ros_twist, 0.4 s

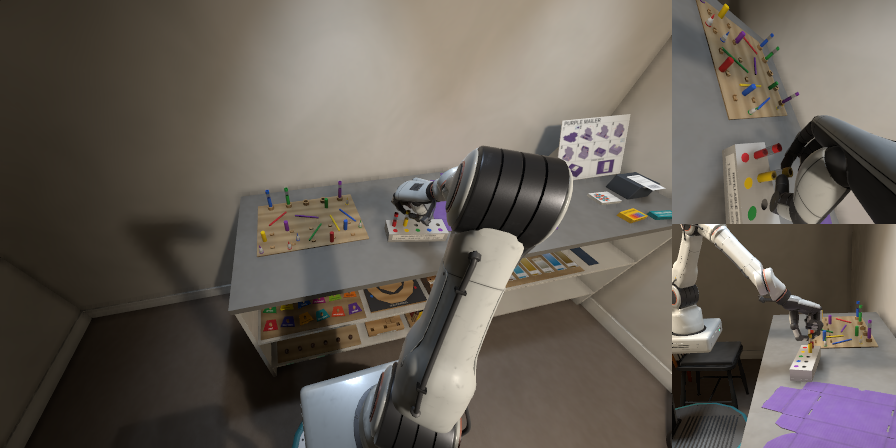R 637 -301 900, 22 -27 -94, 86 50 6, 2, tips 25 48 154, 26 79 156, 9 64 89, -15 61 79, -32 60 72. Base. Camera 21 135 1519, 70 -17 -69, -24 -97 0

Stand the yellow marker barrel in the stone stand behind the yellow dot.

twist: {linear: {x: 0.000, y: -0.001, z: -0.021}, angular: {x: 0.00, y: 0.00, z: 0.00}}
gripper: {position: 0.000}
thumb: {thumb_x: 0.000, thumb_y: 0.000, thumb_z: 0.000}
index: {index_x: 0.000, index_y: 0.000, index_z: 0.000}
middle: {middle_x: 0.000, middle_y: 0.000, middle_z: 0.000}
ring: {ring_x: 0.000, ring_y: 0.000, ring_z: 0.000}
little: {little_x: 0.000, little_y: 0.000, little_z: 0.000}
cmd_vel: {linear: {x: 0.000, y: 0.000}, angular: {z: 0.000}}
